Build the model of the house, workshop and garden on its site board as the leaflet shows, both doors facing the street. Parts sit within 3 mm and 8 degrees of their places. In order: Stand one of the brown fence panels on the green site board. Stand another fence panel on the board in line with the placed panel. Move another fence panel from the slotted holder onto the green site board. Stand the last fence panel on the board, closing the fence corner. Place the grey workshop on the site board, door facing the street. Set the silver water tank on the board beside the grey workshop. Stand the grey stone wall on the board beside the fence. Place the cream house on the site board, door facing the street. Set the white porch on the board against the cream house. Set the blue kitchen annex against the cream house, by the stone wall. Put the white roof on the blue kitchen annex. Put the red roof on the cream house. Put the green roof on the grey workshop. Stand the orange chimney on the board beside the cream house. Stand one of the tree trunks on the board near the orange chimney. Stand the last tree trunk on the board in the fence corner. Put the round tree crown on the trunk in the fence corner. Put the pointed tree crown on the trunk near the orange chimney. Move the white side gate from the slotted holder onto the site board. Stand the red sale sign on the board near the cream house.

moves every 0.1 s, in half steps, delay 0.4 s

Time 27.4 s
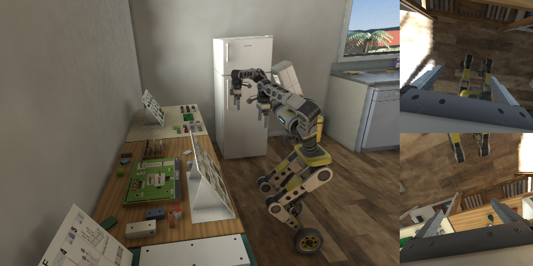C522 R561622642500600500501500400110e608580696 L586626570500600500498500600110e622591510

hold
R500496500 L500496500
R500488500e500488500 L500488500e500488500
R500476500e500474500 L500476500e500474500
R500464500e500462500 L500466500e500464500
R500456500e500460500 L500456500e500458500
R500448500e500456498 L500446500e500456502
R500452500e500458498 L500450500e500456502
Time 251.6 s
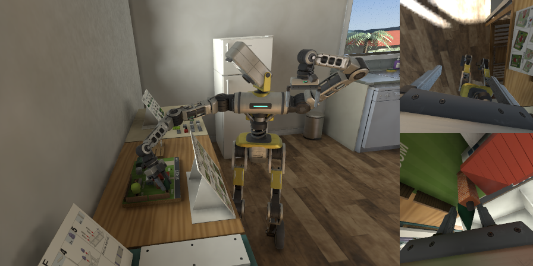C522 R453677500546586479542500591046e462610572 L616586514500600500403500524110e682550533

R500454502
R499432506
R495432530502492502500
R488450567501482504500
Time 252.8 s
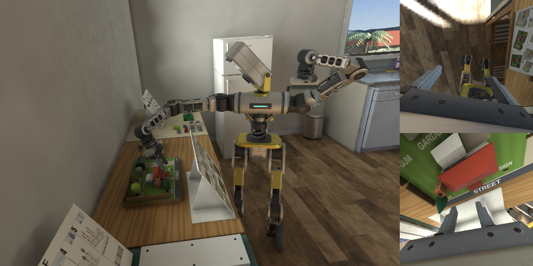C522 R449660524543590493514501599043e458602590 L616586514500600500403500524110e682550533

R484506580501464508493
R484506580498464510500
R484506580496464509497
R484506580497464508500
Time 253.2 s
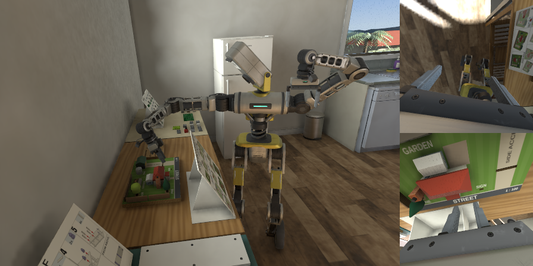C522 R446661542537593505487500599032e458601601 L615586514500600500403500524110e682550533

R482506578497464508500
R482506578497464508500e520498560
R484506578497464508500e522502561
R484508578495464507500
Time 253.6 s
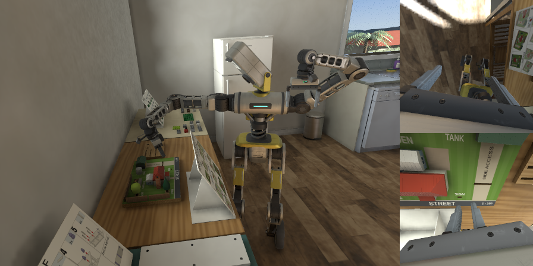C522 R442662559528595512460500592022e460600614 L616586514500600500403500524110e682550533

R482508576493464507500
R482508578495464507500
R482506576495464505500
R484508576493462505500
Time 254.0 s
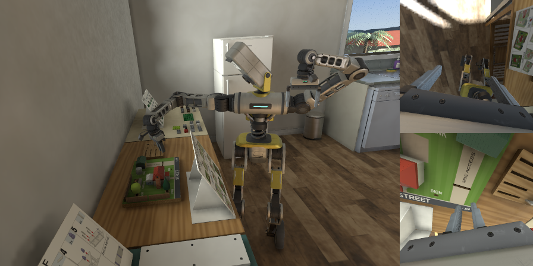C522 R438664576519597515437500578022e464599627 L615586514500600500403500524110e682550533

R484508576493462505500e542496552
R484508576491464505500e542500548
R482508576491464503500e545502546
R484510576491464503500e542502540
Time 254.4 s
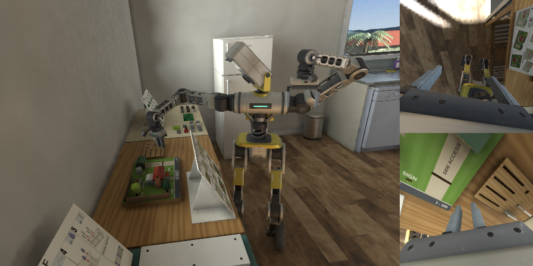C522 R435665593510598514418500557022e471597639 L616586514500600500403500524110e682550533

R485510574491464503500e540504536
R485510574491464503500e537506531
R484510576491464503500e534508526
R484512576492464501500e529512521
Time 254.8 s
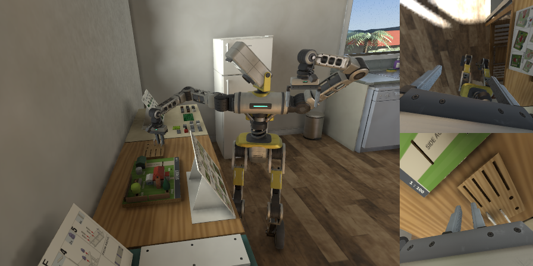C522 R431667610504599510405500533022e480596650 L615586514500600500403500524110e682550533

R487516575494468501500
R487518571494476501500
R490520555496486499500
R494520533500494500500
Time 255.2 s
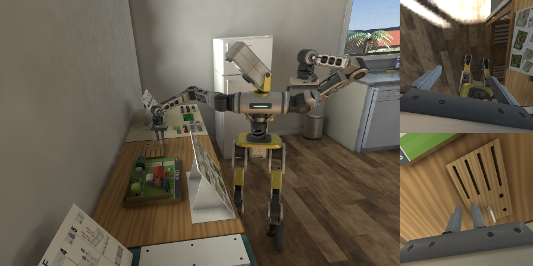C522 R428670627500600504400500506022e489597657 L616586514500600500403500524110e682550533

R497514516
R499506506
R500500502500500500500
R500500500
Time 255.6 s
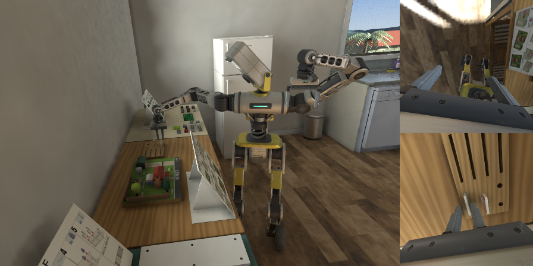C522 R425674640500600500400500491022e492600659 L616586514500600500403500524110e682550533

hold
R498506500
R498518500
R500526500
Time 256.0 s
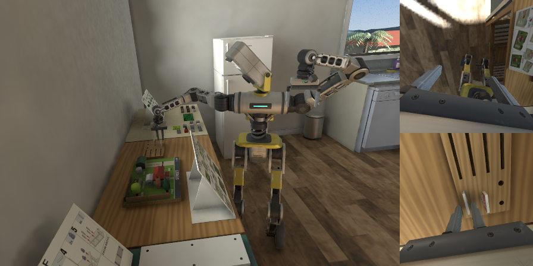C522 R425675641500600500400500491022e492601659 L616586514500600500403500524110e682550533

R500526500
R500522500e496514497
R500516500e502518500
R500512500e502512500
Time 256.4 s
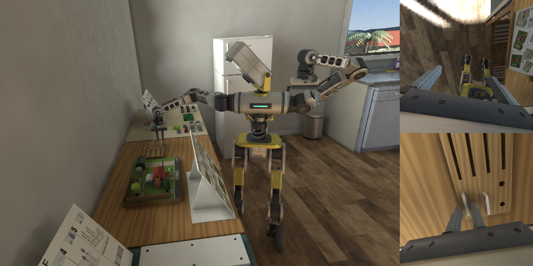C522 R425678641500600500400500491022e492601659 L616586514500600500403500524110e682550533

R500508500e502504500
R500504500500500500478e496498497
hold
hold
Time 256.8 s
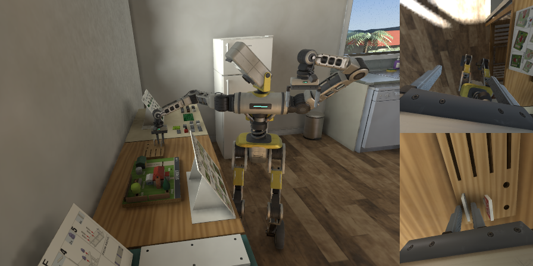C522 R425682641500600500400500491022e491604659 L616586514500600500403500524110e682550533

hold
hold
hold
R500486500
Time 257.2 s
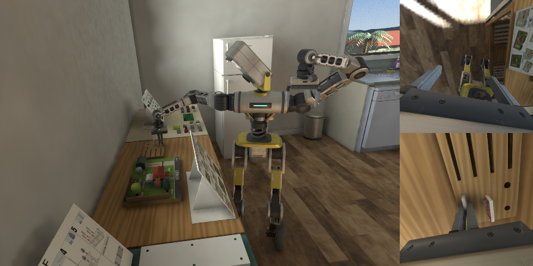C522 R425683641500600500400500491005e491605658 L615586514500600500403500524110e683549533

R501472496
R504462476
R508464453
R513476427e489488494
R514490407e484496489
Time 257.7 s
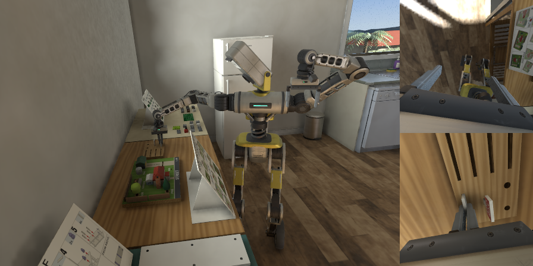C522 R425682641500600500400500491005e491604659 L615586514500600500403500524110e683550533

R516496399e473502481
R518500398e468502476
R518502398e462498471
R518502400e461500467
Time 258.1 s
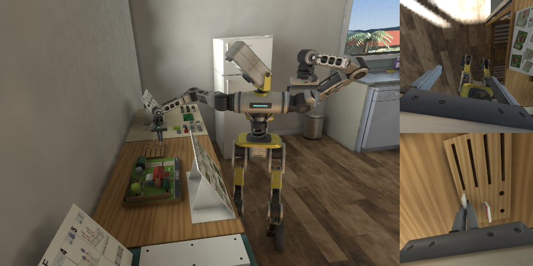C522 R427675632500600500400500491005e491600658 L616586514500600500403500524110e682550533

R518502400e460506462
R516502397e455504456
R516502399e454500449
R517502403e457504446
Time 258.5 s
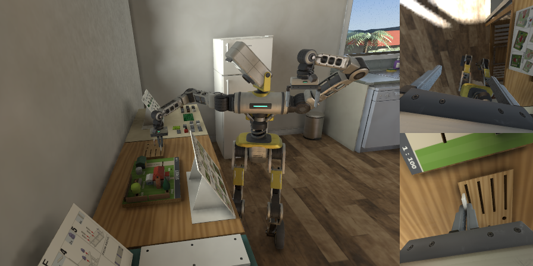C522 R430674610500600501400500491005e484600653 L615586514500600500403500524110e682550533

R515504417e464504451
R512506433e471500458
R508510455e480502466
R505510474
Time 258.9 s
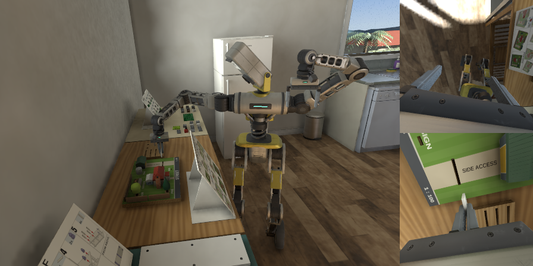C522 R434675588500600500400500491005e475601644 L616586514500600500403500524110e682550533

R502506488
hold
R500500500
hold
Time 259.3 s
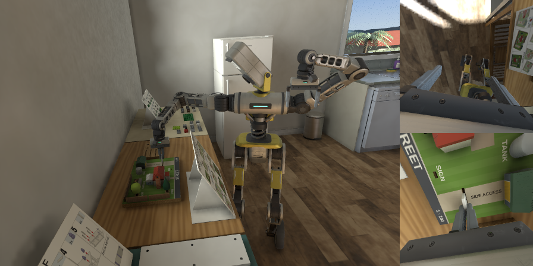C522 R437676573500600501400500491005e468601634 L616586514500600500403500524110e682550533

hold
R500508502
R500516502
R500518500
R500514500
R500512500
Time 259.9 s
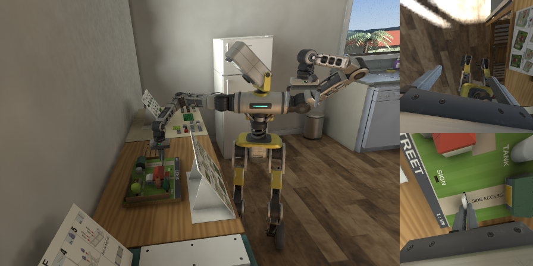C522 R437677571500600500400500491005e467601633 L615586514500600500403500524110e682550533

R500512500
R500510500
R500506500
hold
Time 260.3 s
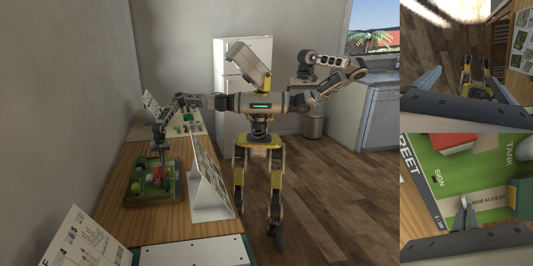C522 R437680571500600500400500491005e467601632 L615586514500600500403500524110e682550533

hold
hold
R500500500500500500511
hold
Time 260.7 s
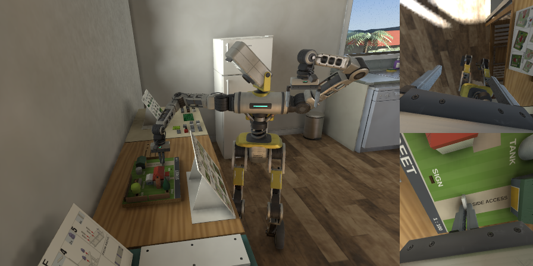C522 R437683571500600500400500491005e466601632 L615586514500600500403500524110e682550533

hold
hold
R500492500
R500476500
R497460508
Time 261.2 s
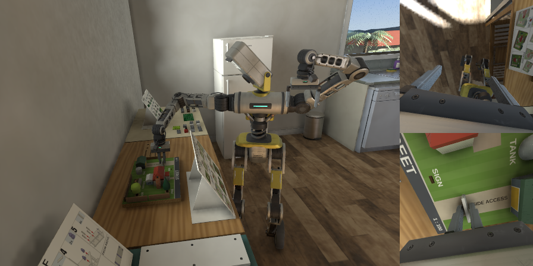C522 R437683571500600500400500491016e466601632 L616586514500600500403500524110e682550533

R492448525
R483452550e527502543
R474468579e536508551
R467484596
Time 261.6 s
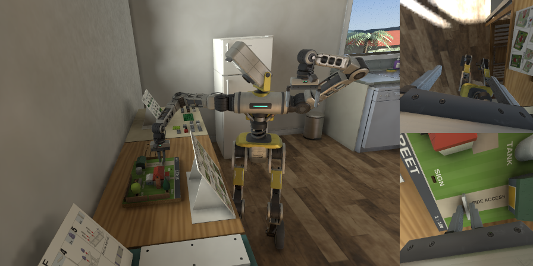C522 R437679572500600500400500491016e467601632 L615586514500600500403500524110e682550533

R466492602
R465494604500500500503
R466494602e533500534
R466496602e528502527
